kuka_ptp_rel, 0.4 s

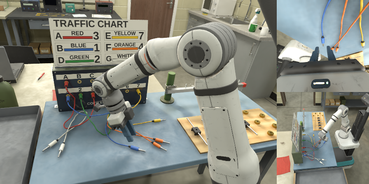R joints -31 20 110 -11 76 162, 411 161 931, -28 -38 -88, 80 -59 0, 27. Torso joints 407. Base. Camera -108 362 1464, 79 -33 -52, -34 -94 8

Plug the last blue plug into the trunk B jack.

PTP_REL {A1 0.16, A2 0.32, A3 0.74, A4 0.06, A5 -1.10, A6 0.80}
